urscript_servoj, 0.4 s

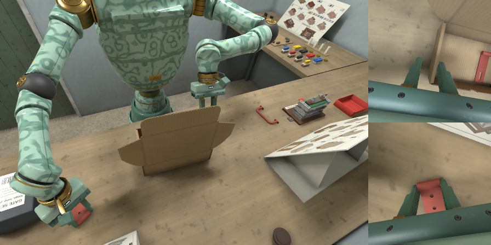R joints 63 36 -47 50 89 -92 1, 621 -385 14, 17 10 -98, 51 -86 0, 40. L joints 88 34 -90 117 88 -100 110, 483 95 135, 40 -6 -91, -11 -99 1, 30. Torso joints 322. Base. Camera 880 -206 624, -59 31 -74, 40 91 6
servoj([1.1005, 0.6238, -0.8202, 0.8794, 1.5455, -1.6014, 0.0088]) # right
rq_move(163) # right
servoj([1.5429, 0.5861, -1.5785, 2.0453, 1.5374, -1.7428, 1.9233]) # left
rq_move(185) # left
set_torso([0.322])
set_base([0.000, 0.000, 0.0000])

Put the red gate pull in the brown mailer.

servoj([1.0809, 0.7689, -0.8293, 1.2528, 1.6725, -1.8148, 0.4349]) # right
rq_move(187) # right
servoj([1.5065, 0.8247, -1.5545, 2.1166, 1.5452, -1.6711, 1.7726]) # left
set_base([0.000, 0.000, -0.0001])
